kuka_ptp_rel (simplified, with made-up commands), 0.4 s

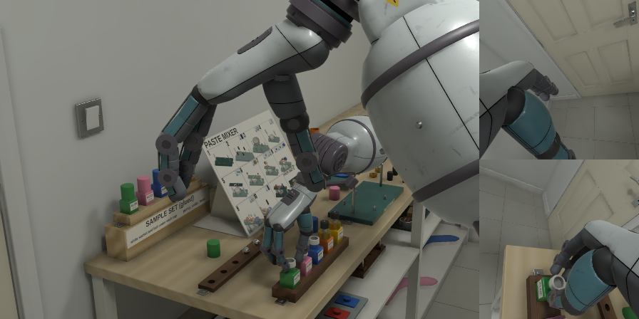R joints 83 68 -56 127 64 -64 26, 624 -233 91, -2 -1 -100, 86 51 -2, 24, tips 21 33 153, 34 77 154, 8 77 154. L joints 117 55 -35 99 70 -112 29, 699 398 518, 0 0 -100, -100 0 0, 119, tips 21 14 152, 30 -130 154, 6 -130 154. Torso joints 397. Base. Camera 681 991 733, 4 -95 -31, -100 -3 -3

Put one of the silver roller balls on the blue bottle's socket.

R: PTP_REL {A1 0.43, A2 0.11, A3 0.32, A4 0.13, A5 0.62, A6 -0.46, A7 -0.09}
R: GRIP(33.7)
R: SET_thumb({thumb_x -0.1, thumb_y 0.5, thumb_z 0.0})
R: SET_index({index_x 0.0, index_y 3.6, index_z 0.0})
R: SET_middle({middle_x 0.0, middle_y 3.6, middle_z 0.5})
